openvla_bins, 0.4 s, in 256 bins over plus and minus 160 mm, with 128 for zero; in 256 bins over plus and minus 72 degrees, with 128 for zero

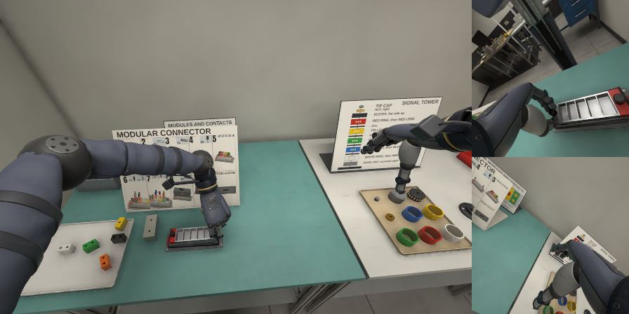R 326 22 444, 0 73 68, -10 -68 73, 96, tips 15 -12 123, 21 106 124, 4 106 125, -13 107 122, -28 104 102. L -73 228 633, 0 73 68, -41 -62 67, 15, tips 15 -32 124, 23 -61 124, 6 -63 126, -10 -43 56, -22 -42 51. Base. Head -6 43. Camera 654, 0 -73 -68

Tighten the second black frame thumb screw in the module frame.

128 128 128 128 128 128 255 128 128 128 128 128 128 128 128 128 128 128 128 128 128 128 128 128 128 128 71 75 41 128 129 128 128 127 128 128 128 128 128 129 130 128 128 130 128 128 128 128 128
